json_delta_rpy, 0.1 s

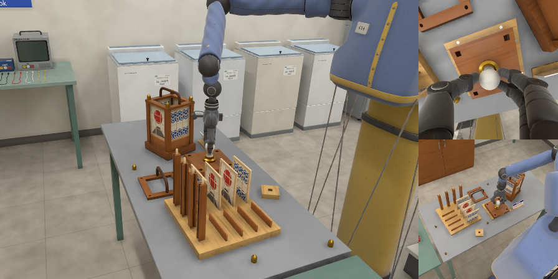R 659 -325 914, 1 0 -100, -43 -90 0, 36, tips 0 -29 176, 15 29 178, -15 30 178. Base. Camera 1362 958 1620, -43 -80 -42, -89 46 4

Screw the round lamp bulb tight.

{"arm": {"rotation": {"roll": 0.0, "pitch": 0.0, "yaw": -10.3}, "grip": 0.14, "thumb": {"thumb_x": 0.0, "thumb_y": 1.1, "thumb_z": -0.3}, "middle": {"middle_x": 0.0, "middle_y": -1.4, "middle_z": -0.2}}}
